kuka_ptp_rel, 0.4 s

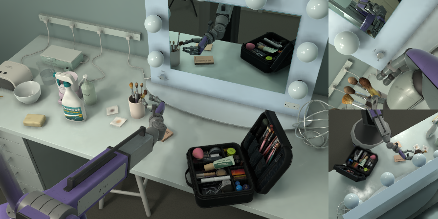R joints -39 72 161 102 -35 -11, 559 614 123, -34 94 -2, 92 33 -21, 28, tips 15 26 122, 24 69 123, 6 69 123, -8 32 78, -18 32 70. Torso joints 594. Camera 174 -710 1290, 25 70 -67, 93 -37 -4

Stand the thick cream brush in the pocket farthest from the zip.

PTP_REL {A1 -2.04, A2 0.16, A3 7.8, A4 1.03, A5 1.94, A6 -0.48}
GRIP(27.8)
